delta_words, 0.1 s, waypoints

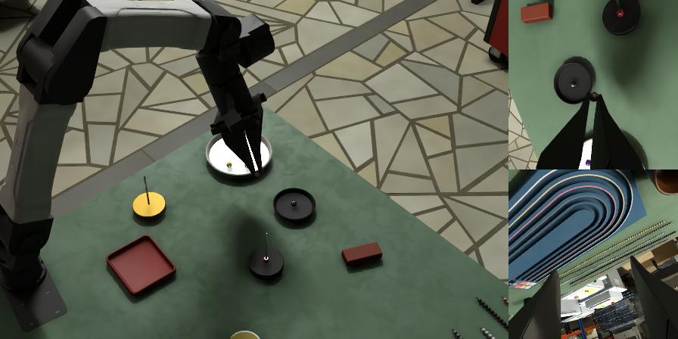R 182 768 253, 48 81 34, -32 -20 93, 75. L 3 799 768, 37 86 -36, -93 37 -7, 9. Camera 898, 0 72 69, 100 0 0

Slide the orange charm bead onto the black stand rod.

R right 0 L right 4 up 3 near 13 tipnear 7 tipleft 1 close 5
